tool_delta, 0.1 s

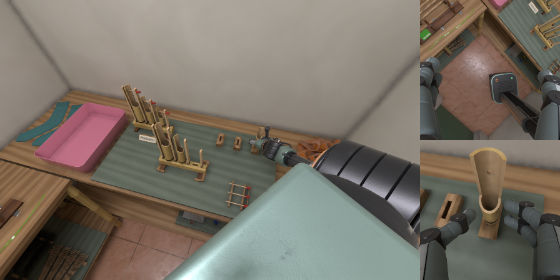R 254 759 598, 1 67 74, 100 0 -1, 36, tips 0 -27 146, 12 26 146, -12 27 146. L -520 157 -55, -9 90 42, 87 -14 47, 126, tips 0 75 145, 12 -74 147, -12 -74 147. Base. Head -38 52. Camera 877, 0 78 62, 100 0 0

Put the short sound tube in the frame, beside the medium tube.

R499499515500500500501t500499501i500500500m500500500 L500500500 B500500500
